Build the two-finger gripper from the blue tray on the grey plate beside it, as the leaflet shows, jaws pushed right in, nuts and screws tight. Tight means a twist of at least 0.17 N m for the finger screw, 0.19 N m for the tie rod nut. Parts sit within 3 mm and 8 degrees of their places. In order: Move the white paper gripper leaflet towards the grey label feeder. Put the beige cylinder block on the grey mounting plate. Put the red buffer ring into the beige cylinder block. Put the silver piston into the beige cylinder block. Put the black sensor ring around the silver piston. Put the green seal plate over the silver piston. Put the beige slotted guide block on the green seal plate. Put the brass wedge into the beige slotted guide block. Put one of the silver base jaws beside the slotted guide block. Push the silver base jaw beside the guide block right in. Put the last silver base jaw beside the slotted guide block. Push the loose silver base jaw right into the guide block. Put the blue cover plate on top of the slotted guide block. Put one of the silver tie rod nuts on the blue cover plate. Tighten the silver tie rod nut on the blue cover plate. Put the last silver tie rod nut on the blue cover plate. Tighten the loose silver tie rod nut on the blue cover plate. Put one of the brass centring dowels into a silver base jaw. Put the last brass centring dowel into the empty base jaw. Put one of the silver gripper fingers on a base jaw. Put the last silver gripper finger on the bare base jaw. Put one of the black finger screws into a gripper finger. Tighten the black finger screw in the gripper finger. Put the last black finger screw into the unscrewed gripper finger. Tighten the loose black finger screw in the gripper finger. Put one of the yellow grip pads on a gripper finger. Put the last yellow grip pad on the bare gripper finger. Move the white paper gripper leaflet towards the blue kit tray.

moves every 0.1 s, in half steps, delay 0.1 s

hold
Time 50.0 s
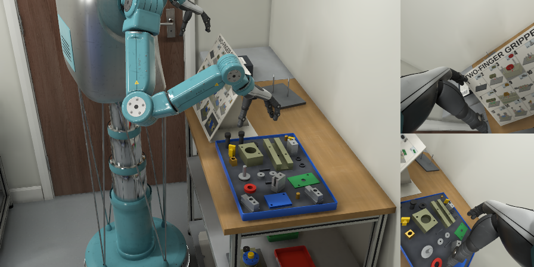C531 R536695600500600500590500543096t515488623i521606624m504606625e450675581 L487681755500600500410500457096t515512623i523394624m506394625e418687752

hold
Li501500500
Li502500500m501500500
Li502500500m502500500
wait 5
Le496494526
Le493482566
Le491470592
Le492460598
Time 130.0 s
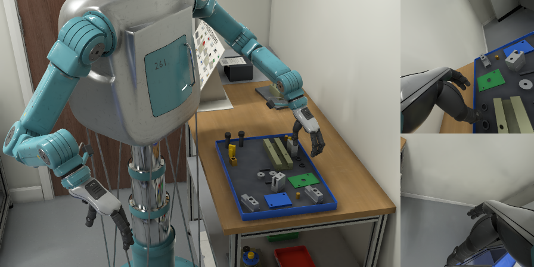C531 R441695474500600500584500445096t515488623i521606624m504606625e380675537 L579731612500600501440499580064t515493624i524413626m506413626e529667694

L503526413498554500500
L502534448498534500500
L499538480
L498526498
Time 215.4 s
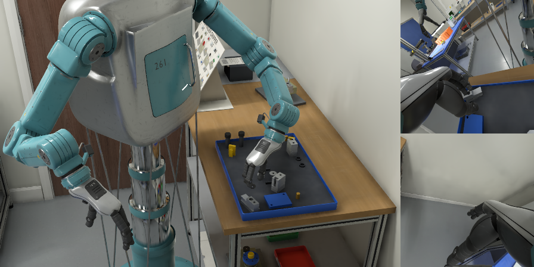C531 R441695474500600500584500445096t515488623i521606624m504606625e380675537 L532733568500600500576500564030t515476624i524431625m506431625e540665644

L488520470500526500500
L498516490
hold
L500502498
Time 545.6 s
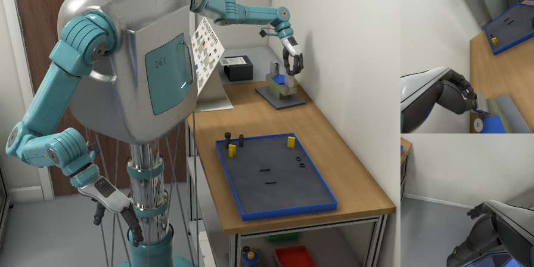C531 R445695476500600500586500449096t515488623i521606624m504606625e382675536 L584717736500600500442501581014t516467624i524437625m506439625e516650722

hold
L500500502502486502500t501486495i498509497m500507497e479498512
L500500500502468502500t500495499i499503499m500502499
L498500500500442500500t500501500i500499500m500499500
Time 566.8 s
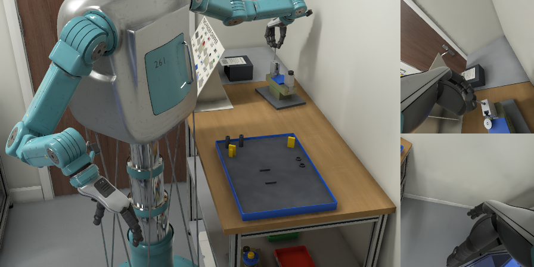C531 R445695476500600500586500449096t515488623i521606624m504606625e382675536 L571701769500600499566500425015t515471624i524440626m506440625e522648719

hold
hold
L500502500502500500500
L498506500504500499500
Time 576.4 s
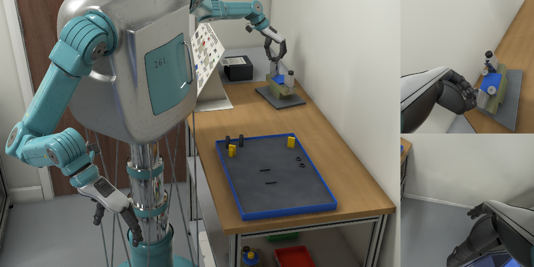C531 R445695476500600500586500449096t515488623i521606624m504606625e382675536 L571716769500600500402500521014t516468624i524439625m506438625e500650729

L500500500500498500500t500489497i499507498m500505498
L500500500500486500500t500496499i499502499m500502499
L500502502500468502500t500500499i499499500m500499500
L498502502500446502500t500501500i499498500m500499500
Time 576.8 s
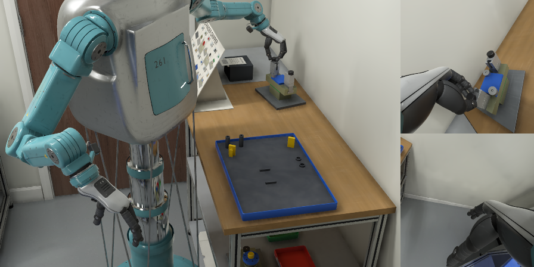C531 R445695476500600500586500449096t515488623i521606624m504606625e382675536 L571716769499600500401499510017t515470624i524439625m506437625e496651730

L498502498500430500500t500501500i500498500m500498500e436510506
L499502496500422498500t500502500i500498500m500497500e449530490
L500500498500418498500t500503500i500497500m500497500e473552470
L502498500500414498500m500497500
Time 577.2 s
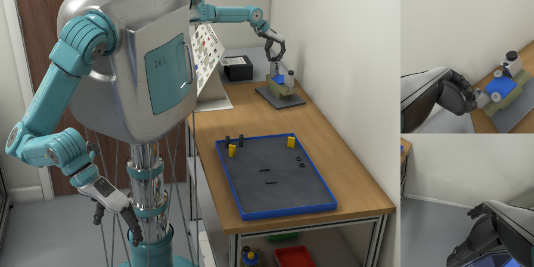C531 R445695476500600500586500449096t515488623i521606624m504606625e382675536 L571716769499600500406499465022t515471624i524436626m506434625e487653730

L502498500500410500500m500499499
L502500500500398500500i500498500
L502500500502384500500m500501500
L502500500502378502500
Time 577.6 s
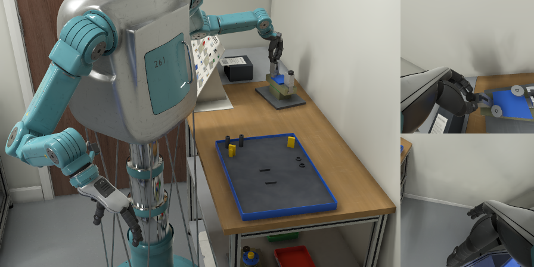C531 R445695476500600500586500449096t515488623i521606624m504606625e382675536 L571716769500600499461499408026t515473624i524433626m506433625e493665720

L502500500502378502500m501500501
L502500500502384502500
L500498500502396502500
L498496500500432502500
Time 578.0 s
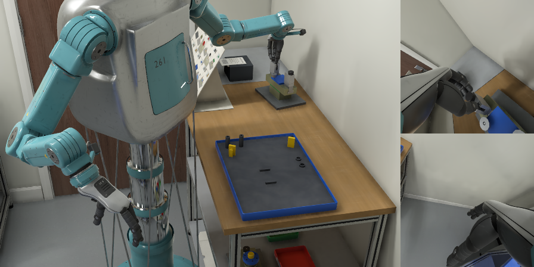C531 R445695476500600500586500449096t515488623i521606624m504606625e382675536 L572716769501600500541500409026t515473624i524432626m507433626e517663712

L498498500500472502500
hold
L498500500
hold
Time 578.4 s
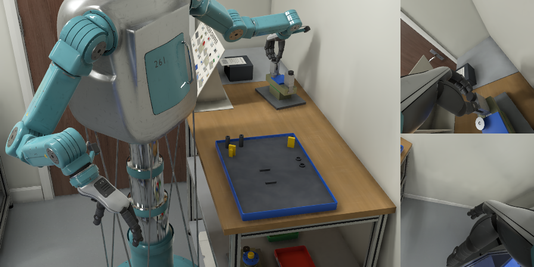C531 R445695476500600500586500449096t515488623i521606624m504606625e382675536 L572716769500600500552500415026t515473624i524432626m507433626e521660711

hold
L500500500500504500500t500496501i500506500m500506500
L500500502500508500500
L500500500500516500500t500495500i500506500
L500502498500530500500t500496499i500502499m499502499
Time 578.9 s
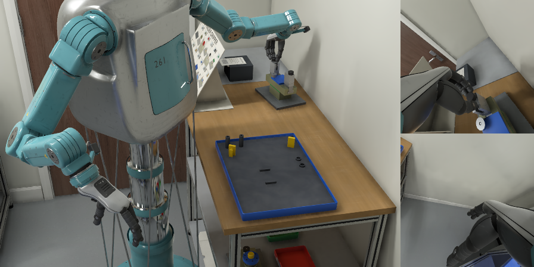C531 R445695476500600500586500449096t515488623i521606624m504606625e382675536 L571716769500600500550500413020t515471625i524436626m507436626e520660711

L500502498500560500500t501491497i499505498m499505498
L498502500498586500500t501487495i499507497m499507496e404528532
L498500500498598500500t501486495i498508497m500508496
L498500500500600500500t501481493i498510497m500509496
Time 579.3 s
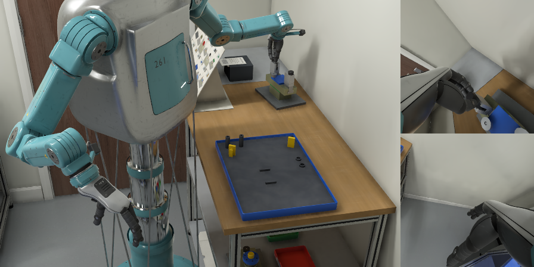C531 R445696476500600500586500449096t515488623i521606624m504606625e382675536 L571716769500600500502500400015t516468624i524438625m506438625e501666717

L500500500500602500500t501475490i498513496m500512495
L498500502498602500500t502472488i498515495m500514494
L498500502498598500500t502471487i497516494m499515493
L500500502498594498500t501473489i497514495m499514494
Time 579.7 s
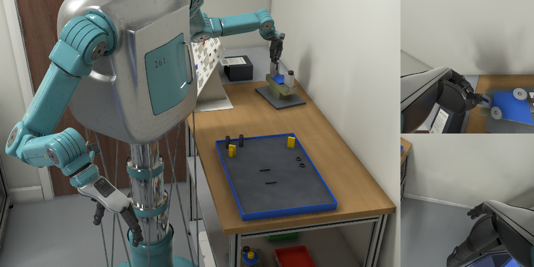C531 R445695476500600500586500449096t515488623i521606624m504606625e382675536 L571716769499600500441499419014t516467624i524438625m506438625e489664722

L500500502498588500500t501476490i497513495m499513494
L499500504498584500500t500478492i498513496m500512495
L499500504498580500500t500480493i498511496m500511496
L499500504498576500500t500481493m501510496
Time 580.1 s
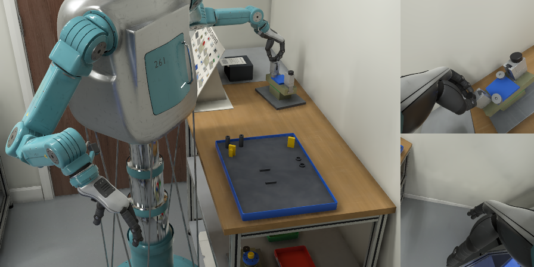C531 R445695476500600500586500449096t515488623i521606624m504606625e382675536 L571716769499600500404499472014t516467624i523438625m505438625e487656728

L502500502498574500500t499483494i499510497m501509496
L502500500500558500500t499484495i499509498m500508497
L500500500500530498500
L500500500500508500500t499484495i498508497
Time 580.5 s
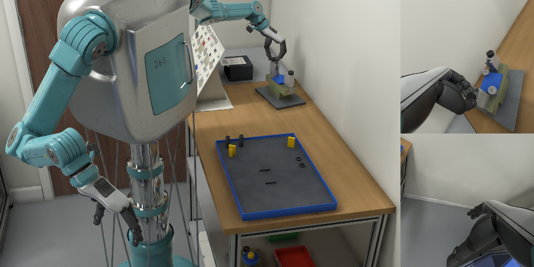C531 R445695476500600500586500449096t515488623i521606624m504606625e382675536 L571716769500600500403500524015t516468624i524439625m506438625e502650728

Lt499486495i498507497m500507497
Lt499487496i499506498m500506498
hold
Lt499484495i499508498m500508497
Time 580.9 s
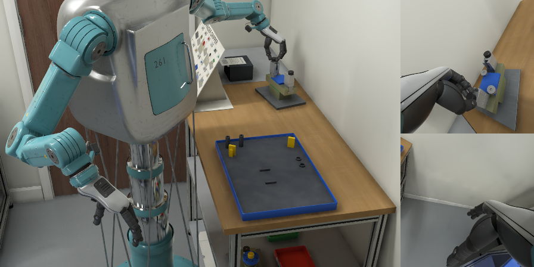C531 R445695476500600500586500449096t515488623i521606624m504606625e382675536 L571716769500600500403500525015t515468624i524439625m506438625e503650728

L498500500500492500500t500492498i499504499m500504499
L500500500500480500500t500501500i499500500m500501500
L500500502500460500500i500499500m500499500
L498502500500436502500t500501500i500498500m500498500
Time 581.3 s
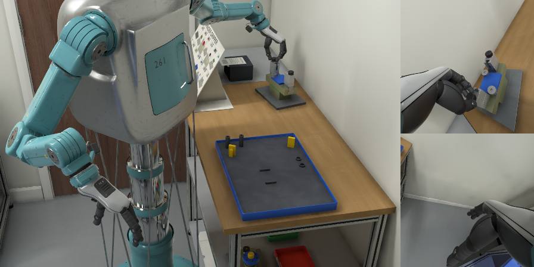C531 R445695476500600500586500449096t515488623i521606624m504606625e382675536 L571716769499600500401499515017t515470624i524438626m506438626e497652729

L498502498500422500500t500501500i500498500m500498500e432530493
L498500498500416498500t500503500i500497500m500497500e453542479
L502498498500412498500m500497499
L502500498500408500500i500498499
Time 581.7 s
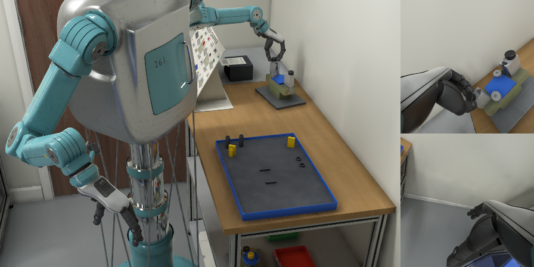C531 R445695476500600500586500449096t515488623i521606624m504606625e382675536 L571716769499600500408499460023t515472624i524435626m506434626e486659725

L502500500500400500500
L502500500502392500500
L502500500502390500500i500499500
L502500500502390500500
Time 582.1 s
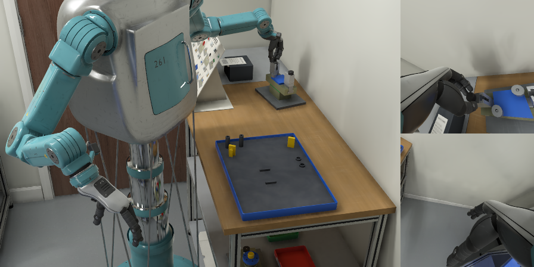C531 R445695476500600500586500449096t515488623i521606624m504606625e382675536 L571716769500600499450499414025t515473624i524433625m506433625e491666720

L502500500502390502500
L500500500500396502500
L500500500500408502500
L500500500499418504500
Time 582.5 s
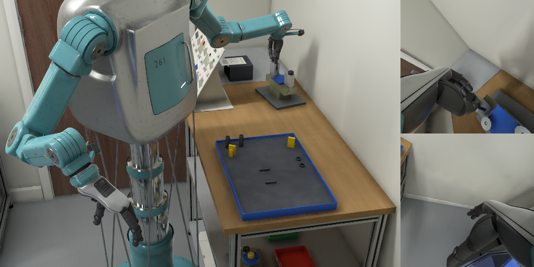C531 R445695476500600500586500449096t515488623i521606624m504606625e382675536 L572716769501600500533499406026t515473624i524433625m506432625e517664711

L498498500499440504500
L498498500500470502500
hold
hold
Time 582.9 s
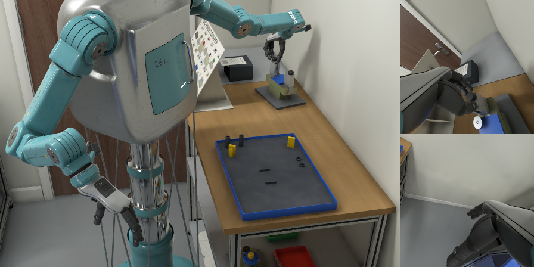C531 R445695476500600500586500449096t515488623i521606624m504606625e382675536 L572716769500600499563500423026t515473624i524433625m506432625e528655709

hold
L500500500502504500500t500498500i500501500m500502500
L500498500502508500500t500495500i500503500m500504500
L498500500500518500500m500504500
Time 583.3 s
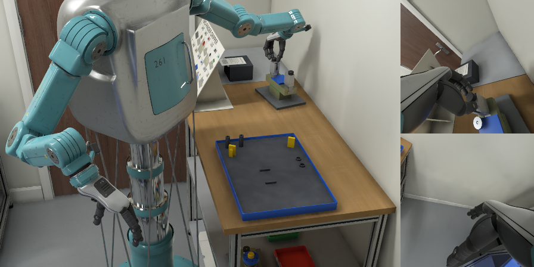C531 R445695476500600500586500449096t515488623i521606624m504606625e382675536 L572716769500600500562501422024t515472624i524433625m506434625e526657709

L498500500500530500500t500496500i499503500m500504500
L500502500500560500500t500501500i500503500m500501500
L500502500500590500500i500503501m500499500
L496502499498606500500t501492498i499501500m500503499e379536535
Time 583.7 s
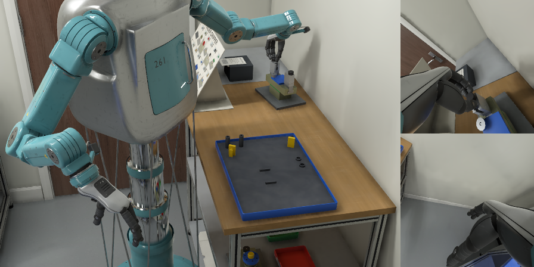C531 R445695476500600500586500449096t515488623i521606624m504606625e382675536 L572716769499600501533501406019t515470624i524436625m506436625e512666712

L498500500498608500500t502478493i498508497m500510496
L498500500500608500500t504466486i497515494m499516493
L500500500500608500500t503467484i498517493m499516492
L500498502498606500500t502469486m499516493
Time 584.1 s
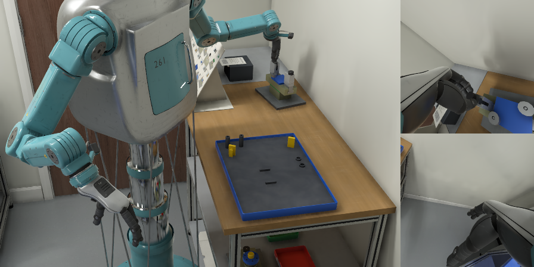C531 R445695476500600500586500449096t515488623i521606624m504606625e382675536 L571716769499600501456500410014t516466624i523437625m506438625e491666720

L500500502496604499500t502472488i498516495m500515494
L502500502498596498500t501474489i497514495m500514494
L502500502498588498500t501477491i498512496m500512495
L502500502498582500500t500482493i498509497m500509496
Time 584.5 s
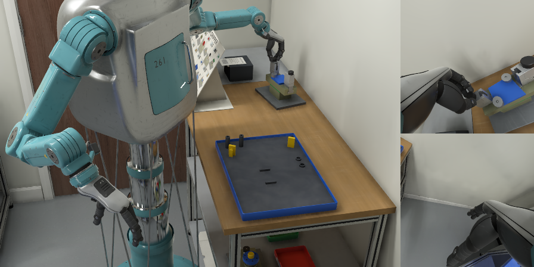C531 R445695476500600500586500449096t515488623i521606624m504606625e382675536 L571716769499600501411499455014t516466624i524437625m506438625e486659726

L502500502500578500500t500484495i499508498m501508497
L502500502500576500500t499486495i498508497
L502498500498562500500m500507497
L500498498500534500500t499486495
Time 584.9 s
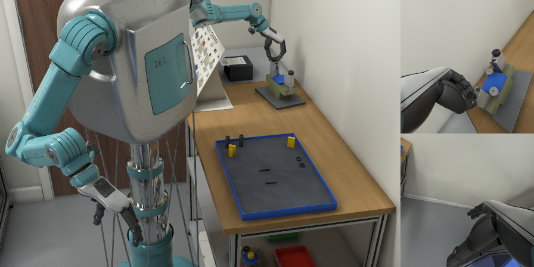C531 R445695476500600500586500449096t515488623i521606624m504606625e382675536 L571716769500600500401500517015t516467624i524437625m506438625e501651728

Lt500483495m500508497
L500498500t500479492i499510497m500510496
Lt501477491i499511496m500511495
hold
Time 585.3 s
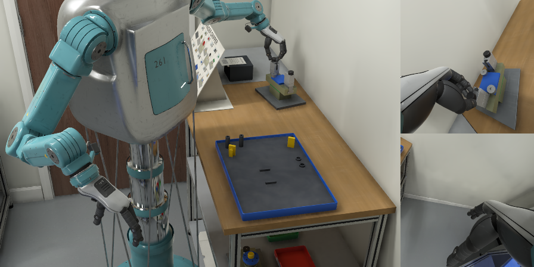C531 R445695476500600500586500449096t515488623i521606624m504606625e382675536 L571716769500600500403500526015t515467624i524437625m506438625e502650728

Lt500479492i498510497
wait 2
L500496500t500480493m499510496
Lt500481493i498509497
hold
Lt500482494
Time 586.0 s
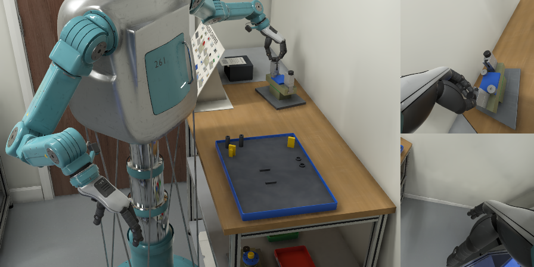C531 R445695476500600500586500449096t515488623i521606624m504606625e382675536 L571716769499600501403499525014t515467624i524437625m506438625e502650728

hold
L500498500500498500500t500486495i499507498m500508497
L500498500500488500500t500494498i500503499m500503499
L498498500500474500500t500501500i500499500m500499500
L498498500500450500500m500499500
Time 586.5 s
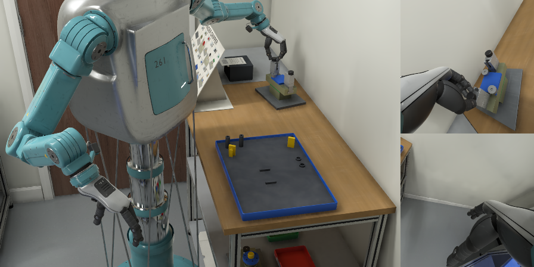C531 R445695476500600500586500449096t515488623i521606624m504606625e382675536 L571716769499600501402499520016t515468624i524437625m506437625e501651728

L498500498500428500500t500501500i500498500m500498500
L499500496500418498500t501501500i500498500m500498500e442542483
L500500498498414498500t501503500i500497500m500497500e465550469
L502500500498412498500
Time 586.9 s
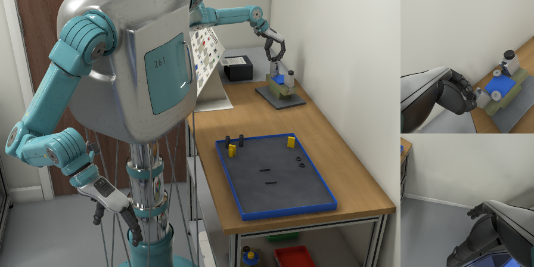C531 R445695476500600500586500449096t515488623i521606624m504606625e382675536 L571716769499600500405499469020t515470624i524434625m506435626e488657727

L502500500500406500500t500503500i499500500
L500500498502396500500i500501500
L500500498502390500500
L502500500502390500500t500501500m501500500
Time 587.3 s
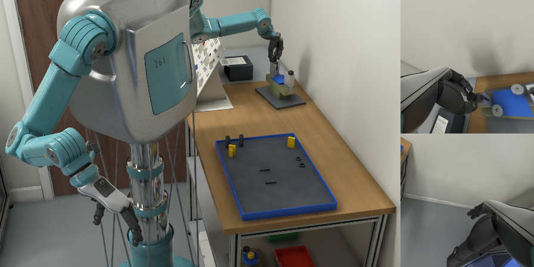C531 R445695476500600500586500449096t515488623i521606624m504606625e382675536 L571716769500600500448500415025t515473624i524433625m506433625e489666720

L502502500500390500500i500499500
L502502500500390502500
L500500500500400502500
L500498500502412502500
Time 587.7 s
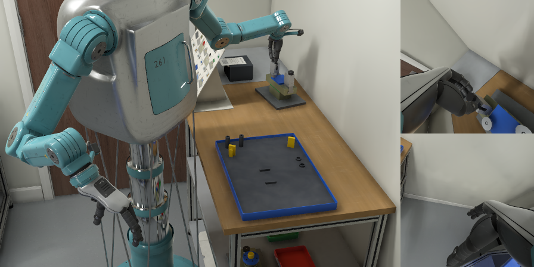C531 R445695476500600500586500449096t515488623i521606624m504606625e382675536 L572716769501600500524499403026t515473624i524433625m507433625e509668712

L500500500500424502500
L498500500500452502500
hold
hold
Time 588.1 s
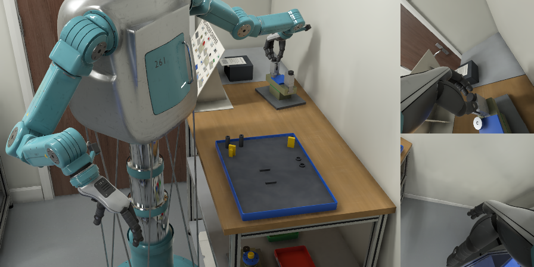C531 R445695476500600500586500449096t515488623i521606624m504606625e382675536 L572716769500600500563500423026t515473624i524432625m507433625e527657708

hold
hold
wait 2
L500502500
hold
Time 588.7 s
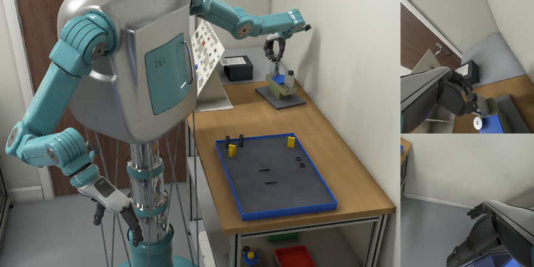C531 R445695476500600500586500449096t515488623i521606624m504606625e382675536 L571716769500600500563500423026t515473624i524432625m507433625e527656708

hold
hold
L500500500500502500500t500495500i500504500m500505500
L500498500500508500500
L500500498500516500500i500505500m500505500
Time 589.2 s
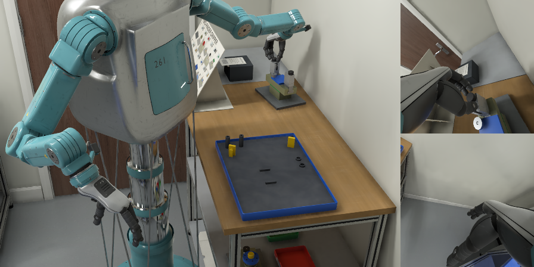C531 R445695476500600500586500449096t515488623i521606624m504606625e382675536 L572716769500600500563500422024t515473624i524433625m507434625e527656708

L500500498500530500500t501495499i499502500m500503499
L500500500500562500500t502483495i499507498m499509496
L500500500498592500500t503473489i498512495m499514493
L498500500500606500500t502473488i498514495m499514493e384540530
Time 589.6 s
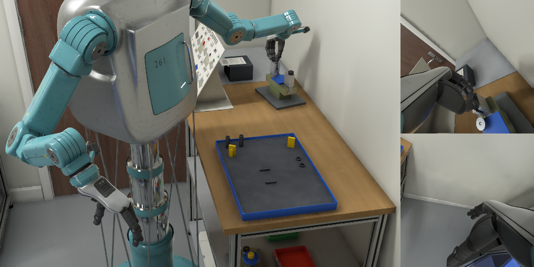C531 R445695476500600500586500449096t515488623i521606624m504606625e382675536 L572716769500600500533500405015t516468624i524437625m506438625e512667710

L498500502500608500500t502471487i498516494m499516493
L498500502500608500500
L500500500498608500500t501473488i497515495m500515493
L500500500498606500500t501475490i497513496m500514494
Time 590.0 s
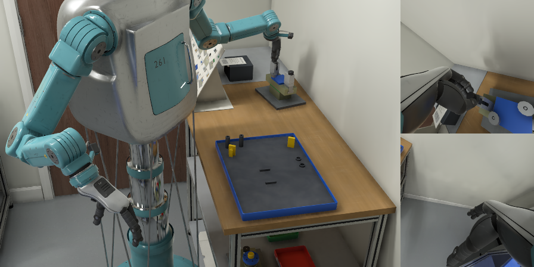C531 R445695476500600500586500449096t515488623i521606624m504606625e382675536 L571716769499600500456500410013t516467624i525438625m505439625e492668718

L500500500498604500500t500479492i497511497m500512495
L500500502498596500500t500481493i498510496m500511495
L500500502498590500500t499484494i498509497m500509496
L502500502498584500500t499485495i498508497
